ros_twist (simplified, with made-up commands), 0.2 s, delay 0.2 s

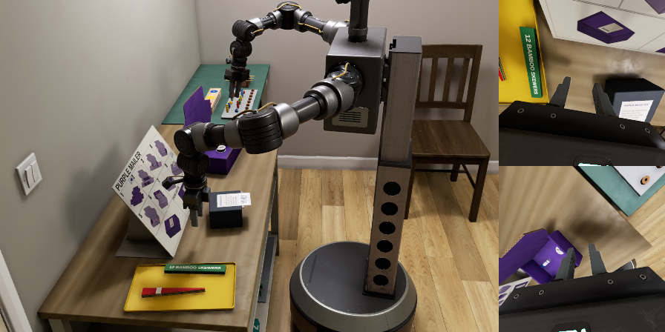R 589 -248 196, 17 14 -98, -47 -86 -20, 26. L 470 543 108, 6 -2 -100, 8 -100 3, 42. Base. Camera -65 1679 1015, 26 -82 -50, -96 -27 -5

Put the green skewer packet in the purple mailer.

right_twist: {linear: {x: 0.000, y: 0.000, z: 0.000}, angular: {x: 0.00, y: 0.00, z: 0.00}}
right_gripper: {position: 0.026}
left_twist: {linear: {x: -0.047, y: 0.207, z: -0.081}, angular: {x: 0.00, y: 0.11, z: 0.21}}
left_gripper: {position: 0.042}
cmd_vel: {linear: {x: 0.000, y: 0.000}, angular: {z: 0.00}}
